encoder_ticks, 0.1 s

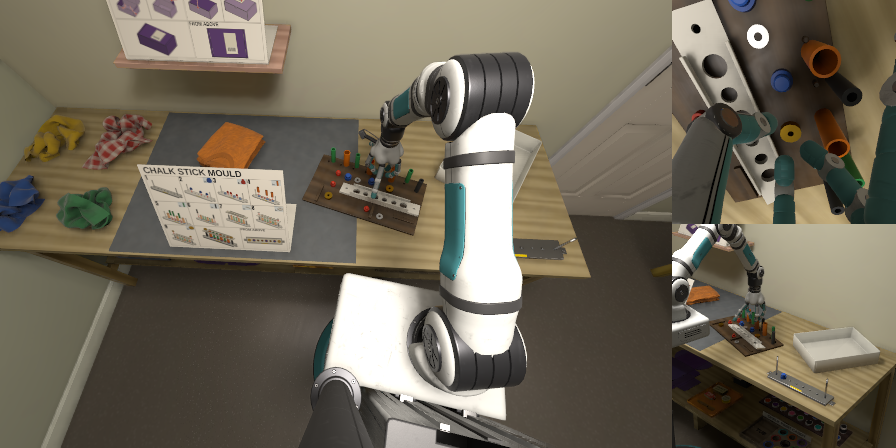R joints -16 48 92 0 40 96, 615 161 106, 0 -1 -100, 18 -98 1, 29, tips 0 -23 147, 113 -36 129, 13 18 146, -13 18 146, -113 -36 129. Torso joints 770. Base. Head 12 64. Camera 4 201 895, 43 9 -90, 21 -98 0
1863,2592,3100,2043,2502,3143,29,0,-23,147,113,-36,129,13,18,146,-13,18,146,-113,-36,129,770,0,0,2048,2184,2777

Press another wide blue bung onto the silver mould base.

1843,2652,3051,2050,2485,3214,29,0,-24,146,113,-36,129,14,19,146,-13,18,146,-112,-36,129,770,0,0,2048,2183,2777
